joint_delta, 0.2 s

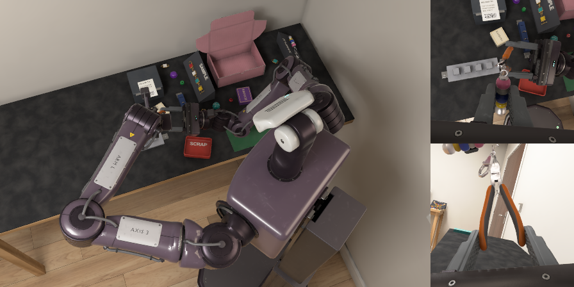R joints 49 40 -115 80 69 17 -129, 531 -72 187, 65 70 29, 62 -71 34, 56. L joints 105 35 -97 113 -61 -3 -57, 490 1 305, 31 -37 -88, -73 -68 2, 17. Torso joints 859. Base. Camera -59 425 1521, 26 -36 -90, -78 -62 2

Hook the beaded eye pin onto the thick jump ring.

R500500500499500500501490 L497493498492502498498495
